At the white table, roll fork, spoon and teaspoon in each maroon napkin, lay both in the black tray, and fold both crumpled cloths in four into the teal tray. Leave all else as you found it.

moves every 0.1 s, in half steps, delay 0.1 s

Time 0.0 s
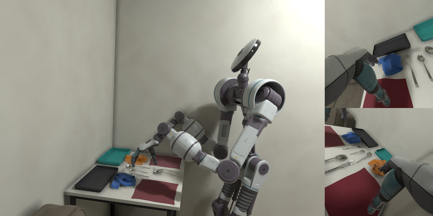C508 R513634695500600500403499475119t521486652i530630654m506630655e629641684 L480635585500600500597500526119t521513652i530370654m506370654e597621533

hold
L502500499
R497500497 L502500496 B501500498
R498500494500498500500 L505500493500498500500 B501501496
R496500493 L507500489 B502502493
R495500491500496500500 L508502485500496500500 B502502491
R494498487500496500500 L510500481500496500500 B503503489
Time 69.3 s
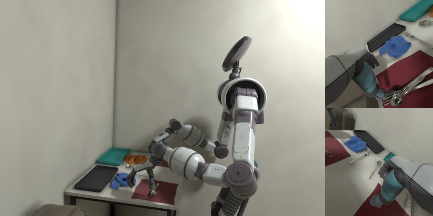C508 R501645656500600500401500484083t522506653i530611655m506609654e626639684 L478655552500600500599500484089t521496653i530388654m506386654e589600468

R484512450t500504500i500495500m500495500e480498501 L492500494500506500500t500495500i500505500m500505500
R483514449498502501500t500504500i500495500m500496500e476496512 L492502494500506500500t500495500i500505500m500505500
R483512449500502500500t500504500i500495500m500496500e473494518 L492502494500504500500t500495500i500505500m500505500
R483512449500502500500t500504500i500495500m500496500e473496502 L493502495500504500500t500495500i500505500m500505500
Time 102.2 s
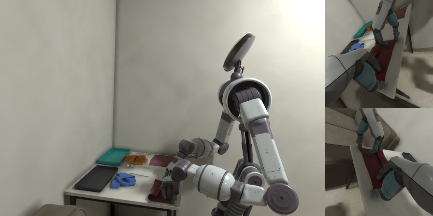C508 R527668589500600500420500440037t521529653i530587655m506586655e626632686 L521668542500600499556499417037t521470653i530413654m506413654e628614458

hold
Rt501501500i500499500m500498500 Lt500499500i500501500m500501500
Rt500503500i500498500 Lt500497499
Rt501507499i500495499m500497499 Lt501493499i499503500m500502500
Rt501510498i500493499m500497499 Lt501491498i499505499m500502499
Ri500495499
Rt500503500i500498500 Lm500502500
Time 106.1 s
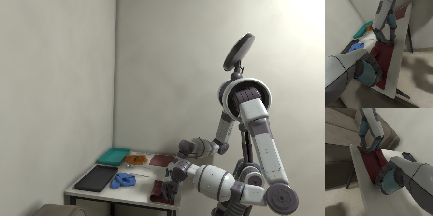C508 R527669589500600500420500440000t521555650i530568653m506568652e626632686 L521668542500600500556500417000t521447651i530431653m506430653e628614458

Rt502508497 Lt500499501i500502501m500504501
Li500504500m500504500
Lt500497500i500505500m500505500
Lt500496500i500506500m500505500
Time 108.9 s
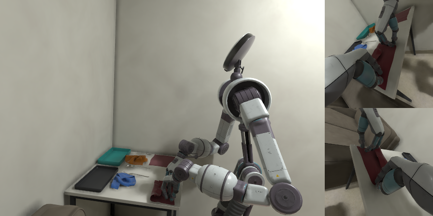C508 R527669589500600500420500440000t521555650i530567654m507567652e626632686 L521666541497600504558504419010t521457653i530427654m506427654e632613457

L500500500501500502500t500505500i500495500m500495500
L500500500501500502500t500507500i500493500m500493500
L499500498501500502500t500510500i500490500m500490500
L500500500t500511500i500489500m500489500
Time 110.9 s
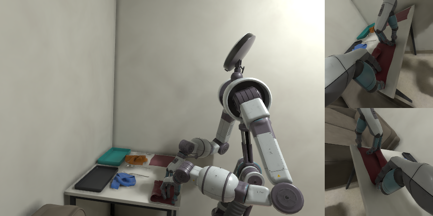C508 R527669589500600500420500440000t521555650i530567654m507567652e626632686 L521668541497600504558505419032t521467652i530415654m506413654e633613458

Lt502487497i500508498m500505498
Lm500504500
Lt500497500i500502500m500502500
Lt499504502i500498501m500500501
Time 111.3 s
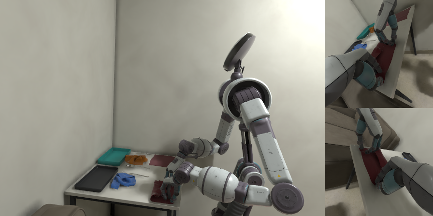C508 R527669589500600500420500440000t521555650i530567654m507567652e626632686 L521668541496600504558506419015t523455650i530422653m506418653e633613459

Lt499513503i500494502m500498501
Lt499509502i500496501
Lt499510503i500498501m500500501
Lt499503502i500502501m500503501
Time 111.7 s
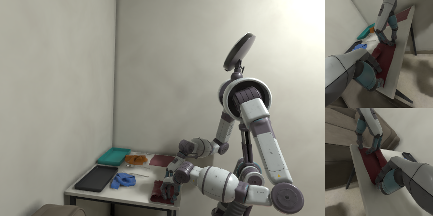C508 R527669589500600500420500440000t521555650i530567654m507567652e626632686 L521668541496600505558506419025t522462652i530418654m506416654e633613459

Lt500501501i500501500m500501500
Lt500495499i500505499m500503499
Lt500503501i500501500m500501500
Lt500503501m499500500
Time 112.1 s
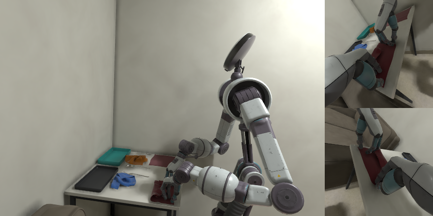C508 R527669589500600500420500440000t521555650i530567654m507567652e626632686 L521668541496600504558506419021t522461653i530420655m505419654e633613458

Lt500499500i500501500m500501500
Lt500493498i500506498m500503499
Lt501490498i500508498m501504499
Li500505499
Lt500496499
Lt499511503i500495502m500499501
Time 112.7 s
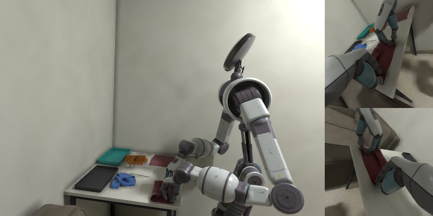C508 R527669589500600500420500440000t521555650i530567654m507567652e626632686 L521668541496600504558506419007t523452651i530427653m506423654e633613459

Lt498514503
Lt498515503
Lt499513502
Lt499511502
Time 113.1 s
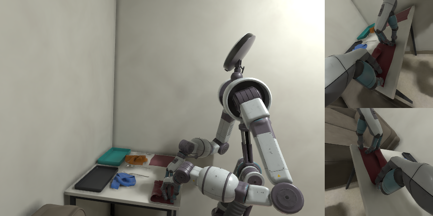C508 R527669589500600500420500440000t521555650i530567654m507567652e626632686 L521668542496600505558506419018t521461653i530422655m506422654e633613459

hold
hold
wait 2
L500500497t500505501
L500494497t500507501i500498500m500498500
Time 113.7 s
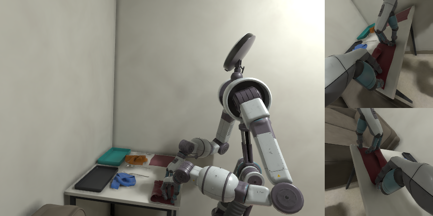C508 R527669589500600500420500440000t521555650i530567654m507567652e626632686 L521667541497600504558506419024t521466654i530422655m506422654e633613458

L500494500503500500500i500497500
L500496500504500502500t501499500i500498500
L502500499t501498499i500496500m500496500
L502500499503500503500t501496499i500499500m500498500
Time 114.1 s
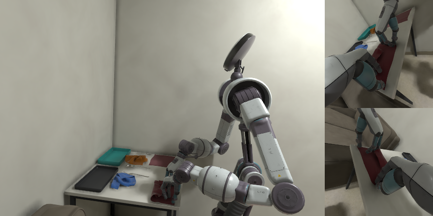C508 R527669589500600500420500440000t521555650i530567654m507567652e626632686 L521667541496600506558507419029t521469654i530419655m506419654e634613458

L502500499503500503500t500500499i500496500m500495500
L502500499504500502500t500499500i500499500m500499500
L500500497504500502500t500503500i500496500m500496500
L500502497t500504500i500496500m500496500
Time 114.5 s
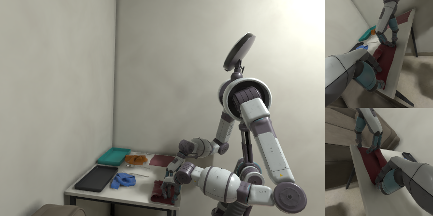C508 R527669589500600500420500440000t521555650i530567654m507567652e626632686 L521666541494599509558511419033t521469653i530416655m506415655e635612457

L502508499501500502500
L502512499
L500510500
hold
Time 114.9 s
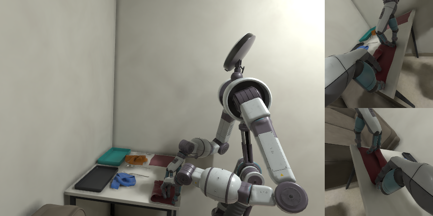C508 R527669589500600500420500440000t521555650i530567654m507567652e626632686 L522667541493599509558511419038t521471653i530413655m506412655e636611457

hold
Lt500500501i500501500m500502500
hold
Lt500498500i500502500
L500510500t500497500i500503500
Lm500502500
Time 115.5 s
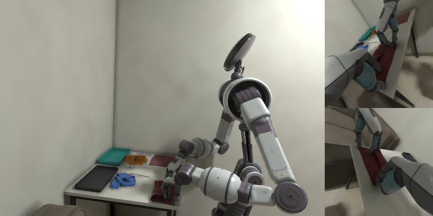C508 R527669589500600500420500440000t521555650i530567654m507567652e626632686 L522667541494599509558510419036t521470653i530415655m506414655e635611457

Lm500501500
L498512501t501493499i500504499m500502500
Lt501488498i500507498m500504499
Lt502485497i500509498m500505499
hold
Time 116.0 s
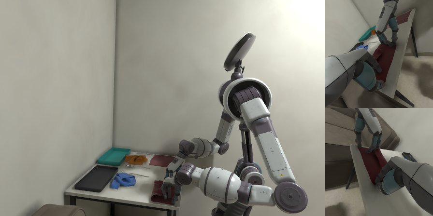C508 R527669589500600500420500440000t521555650i530567654m507567652e626632686 L522667541494599508558510419024t521463652i530421654m506417654e635612457

L500508500t500496499i500502500
Lt500499500i500501500m500502500
Lt500501501
Lt500503501i500500501
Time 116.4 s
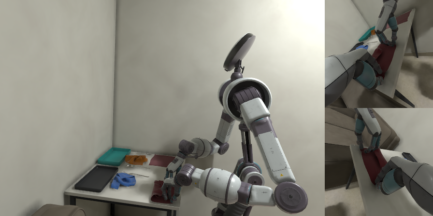C508 R527669589500600500420500440000t521555650i530567654m507567652e626632686 L522668541494599509558511419012t523455651i530425654m506421654e636611457

Lt499502501
hold
L500506500t499503501
Lt499504502
Lt499505502i500499500
Lm500500501
hold
L500508500t499506501
Lt499506502
Lt499504501
Lt499502501i500502500m500502500
Lt499500500i500503499m500502499
Lt500495499i500506499m500504499
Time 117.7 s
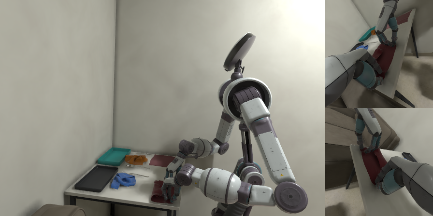C508 R527669589500600500420500440000t521555650i530567654m507567652e626632686 L522668541494599509558511419012t522455651i530425654m506422655e636612457

Lt501490497i499508497m500505498
Lt501490497i499507498
L498504501t501492498i500506498m500503499
Li500504499m500502499
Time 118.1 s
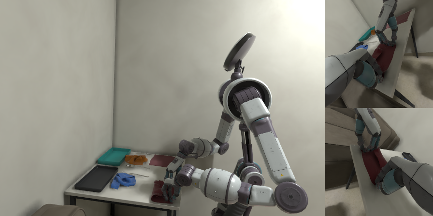C508 R527669589500600500420500440000t521555650i530567654m507567652e626632686 L522669541494599509558511419000t523448649i529432652m506427653e636612457

Lt500496499
Lt500495499i500505499m500502500
hold
Lm500502500
Lt501494498i500506498m500502500
Lt501493498i499507498m500502500
hold
Lm500502500
Lt501493498i500508498
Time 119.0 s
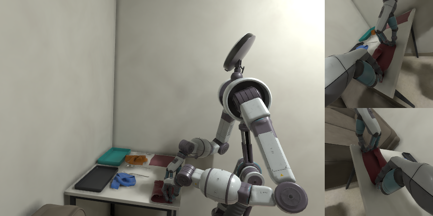C508 R527669589500600500420500440000t521555650i530567654m507567652e626632686 L522668541493599509558511419000t522446650i529432654m506433652e636612457

L500502500t501492497i500508497
Lm500501500
Li500509497m500501500
hold
R500500500
R498494501 L498496501t501491497
R497488500 L497490500m500501499
R497484500 L497484500m500501500
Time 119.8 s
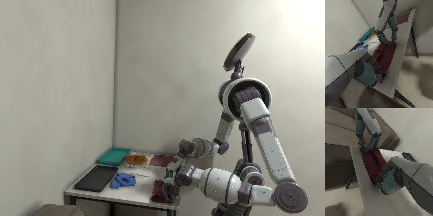C508 R527667589500600500420500440000t521555650i530567654m507567652e626632686 L521667541493599509558511419000t522446650i530433654m506434652e636611457

R497484500 L497484500
R494482502 L494480500t499507503i500499501m499497503
R493478504t500494503i500500501m499502502 L492478499t499503503i500503501m500500502
R491474505t500496503i500498501m499500502 L489476499m500502501e492502499
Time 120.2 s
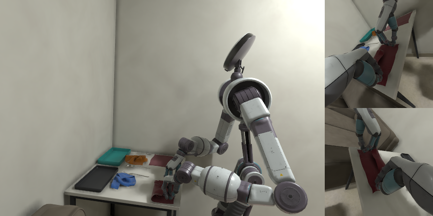C508 R526663589500600500420499440000t521554651i530567654m506567652e624632686 L520663541493599509558511419000t521450653i530432655m506432654e634611456

R491476505i500497500m499499502 L492476499t500499500i500502499m500501500
R495486504t501500501i500496500m500497501 L494484500t501490497i499508497m500504499
Rt501504499i500495499m500499500 Lt502484495i499511496m500506498
Rt502512496i499491497m501497498 Lt502486495m500505498
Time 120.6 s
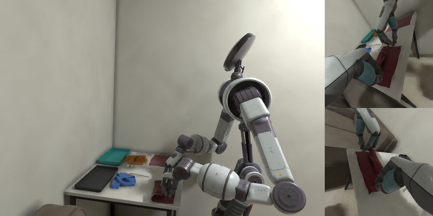C508 R525660590500600500420500440000t521551653i530565655m506566654e622631687 L519660541493599509558511419000t521447653i530435655m506437654e633611456

Rt502509497i499493497m500498499 L500500500t501495499i500505499m500501500
Rt501503499i500497499m500500501 Lt501500500i500502500m500499501
Ri500497499m500501501 Li500501499
Lt501500499i500501499
Ri500497499
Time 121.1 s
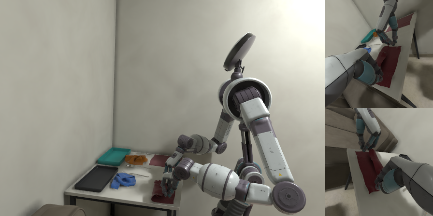C508 R525660590500600500420500440000t520552653i530565655m506565654e622631687 L519660541493599509558511419000t521449653i530435655m506436654e633611456

Lt501497499i500502499
Rt501502499
R500502497t501500500i500500499m500501500 L501502502t501499500i500500499m500498500
R500506494t501498500i500501500 L503506503t500502500i500498500m500497500
R502508493498500501500t501493500i500508500m500505500 L503506503499502498500t500507500i500494500m500493500
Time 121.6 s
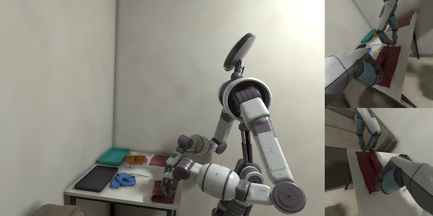C508 R525661589500600500420500440000t520551653i530566655m506566654e622631686 L519660541493599509558511419000t521449653i530434654m506435654e633611456

R502508493t501496500i500503500m500502500 L503506503t500504500i500498500m500497500
R500506494t500494500i500505500m500505500 L503506503t500505500i500495500m500495500
R500506494t500498501i500501500m500502500 L504506505t501502500i499498500m500498500
R500506494498498501500t500495501i500504500m500506500 L503506503t501505500i499495500m500494500
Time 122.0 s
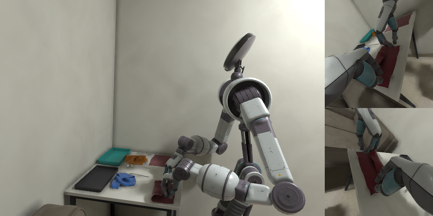C508 R525662588499600499420499440006t521545653i530571655m506571654e623632686 L520662542494599509557511419006t521455653i530429654m506429654e633611456

R502506493t500498500i500502500m500502500 L503506503500502500500t501502500i500498500m500498500
R502506496t500495500i500505500m500505500 L503506503497502500500t500505500i500495500m500495500
R502506493t500499500i500501500m500501500 L503504503t500502500i500498500m500498500
R500506494t501496500i500504500m500504500 L503506503t500505500i500495500m500495500
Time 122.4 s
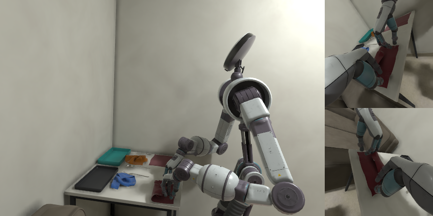C508 R526663587499600499420498439014t521541653i530575655m506575654e624632685 L520663542494600508556510418015t521459653i530425654m506425654e632612457

R502506493500500503500t501499500i500501500m500501500 L503506503500502500500t500502500i500498500m500498500
R500506494t500495500i500505500m500505500 L503506503t500505500i500495500m500495500
R502506493498498501500t500499500i499501500m500501500 L503506503t500502500i500498500m500498500
R500506494t500496500i499504500m500504500 L503506503499500498500t500505500i500495500m500495500
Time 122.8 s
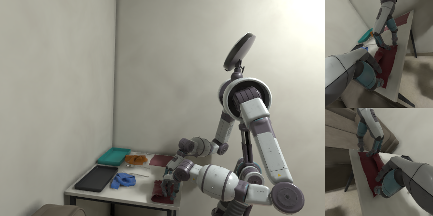C508 R526665585497600498421497439020t521538653i530578655m506579654e624632684 L521664543494600508556509418023t521463653i530420654m506420654e633612457

R500506494t500494500i500506500m500506500 L503506503t500507500i500493500m500493500
Rt500490500i500510500m500510500 Lt500510500i500490500m500490500
R500502497t500490500i500510500m500510500 L501500502
hold
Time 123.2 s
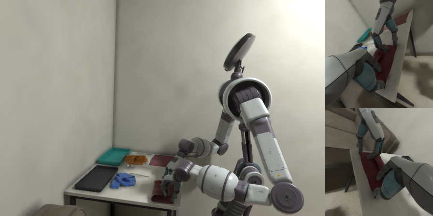C508 R526665584497600498421497439040t521528653i530589655m506589654e624633684 L521665543495600507556509417042t521473653i530411654m506411654e632612457

Ri500503500m500503500
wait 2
L500502500
R500504500 L500504500
R500514500 L500514500
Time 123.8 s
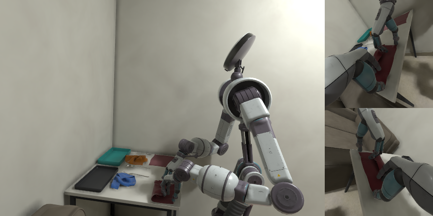C508 R526666584497600498421497439044t521526653i530590655m506590654e624633684 L521665543495600507556509417043t521473653i530410654m506410654e632612457

R500522500 L500520500
R501516502 L500516500
hold
Lt500501501
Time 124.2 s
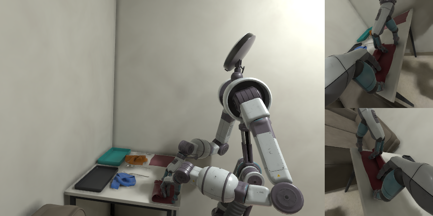C508 R526668584498600498421497439043t521526653i530590655m506590654e625633684 L521667543495600507556509417043t521473653i530410654m506410654e632613458

hold
Lt501501501
hold
R499504498t500501500i500498500m500498500 Lt501500500i500501500m500502500
Rt500503500i500497500m500499500 L498508501t501497500m500501500
R496504498t501507499i500495499m500498500 L497508503t501493499i500504500m500502500
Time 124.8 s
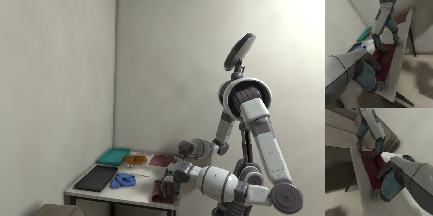C508 R526668584498600498421497439041t521527653i530588655m506589654e625633684 L521667543495600506556508417042t521473653i530411654m506411654e632613458

R495506497t501514498i500492498m500497499 L495508504t501486498i500508499m500504499
R495506497t501512498 Lt502482496i500511498m500506498
R495504497t501514497i500492498m500496499 L497506505t501485497i500510498m500506499
R495504497t501507499i500496500m500497500 L497504505t501490497i500507498m500505499
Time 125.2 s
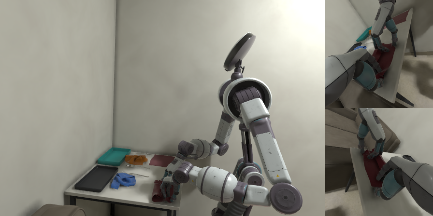C508 R525669584498600498421497439024t522539651i530580653m506586653e624633683 L521668544495600507556508417018t523457650i530421653m506417653e632613458

R495502497t501508499i500495500m500496500 L497500505t500494499i500505499m500504500
Rt500503500i500498500 Lm500504500
R497502497t500508498i500494499m500495499 L498500504t500497500i500503500
R497502497t500507498i500494499m500495499 Lt498512504i500493503m500498502
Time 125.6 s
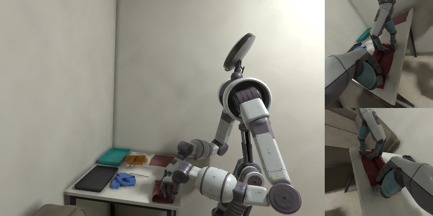C508 R524669583498600498421497439010t522547650i530574652m506581653e624633682 L520668545495600507556509417007t523451649i530426652m506422653e631614459

R496500498m500495499 L498502504
R496500498t500504500i500496500m500496500 L497502503t499506503i500496502m500499501
R497500497t500503500i500497500m500497500 L497504503t500495499i500505499m500504499
R497502497m500497500 L498504501t501489497i500510497m500506498
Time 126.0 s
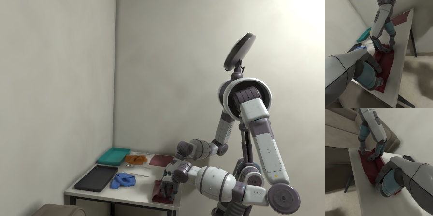C508 R524669583497600498421497439000t523552649i530570652m506576653e623633682 L520668546495600507556508417013t522455651i530423654m506421654e631615460

Rt500501500
Rt500498502i500501501m500499501 L498502501t501495499i500504499
Rt499496502i500502501m500500501 Lt500501501i500499501
Rt499494502i500503501 Lt499503502m500500501
R500502500t499494502i500503501m500500501 Lt499505502i500497501
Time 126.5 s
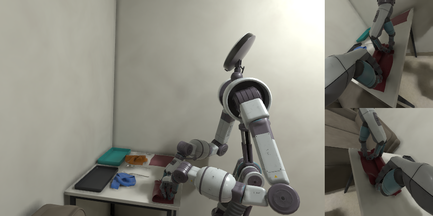C508 R523669583497600498421497439002t522550651i530570653m506575653e623633682 L519668546495600507556509417003t522449650i530428653m506425653e630615460

Lt499505502i500498501
Rt500495502i500502501 Li500498501
L500502500t500505502
hold
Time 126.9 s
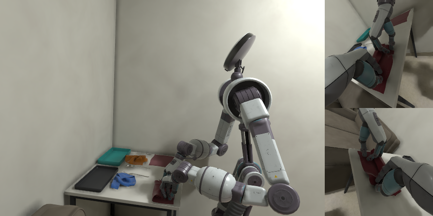C508 R523668582497600498421497439006t522548652i530573654m506575654e623633682 L519668546495600507556509417007t522452652i530425654m506425654e630615460

Lt500505501
L500500500i500499500
Rt499496501 L500490500
L500484497t500504501
L502488496t500504501i500498501m500498501e503498497
Rt500495501 L502496493t500506501i500498501m500497501e506498498
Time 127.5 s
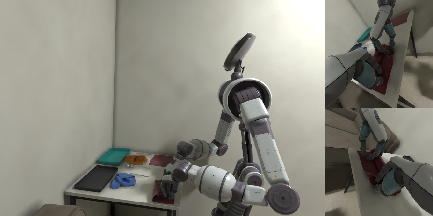C508 R523668582497600498421497439006t522547652i530573654m506575654e623633682 L519666546495600507556509417012t522456652i530424654m506425654e630614459

L503500495t500510501i500494501m500493501e506496498
L502498493t500504500i500499500m500498500e506494495
L503500492t500505500i500496500m500496500e506494495
L505502490t500501500i500500499m500500499
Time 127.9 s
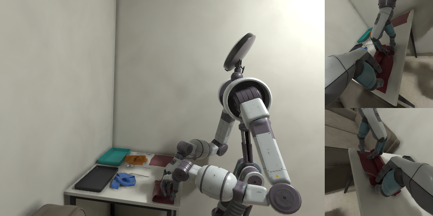C508 R523668582497600498421497439008t522545652i530573654m506575654e623633682 L520665544495600507556509417024t522464653i530420655m506420655e632613458

L503500492501500502500t500504500i500496500m500496500
L503500492t500502500i500498500m500499500
L503500492t500505500i500495500m500495500
L503504495t500507500i500493500m500493500
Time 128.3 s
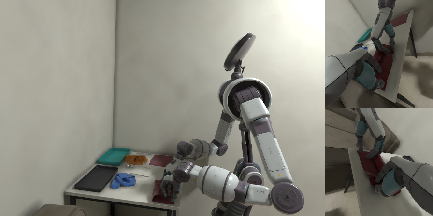C508 R523668582497600498421497439008t522546652i530573654m506575654e623633682 L521666543494600508556510418029t521467653i530417655m506417654e633612457

L503514497t500507500i500493500m500493500
L502520499
hold
hold
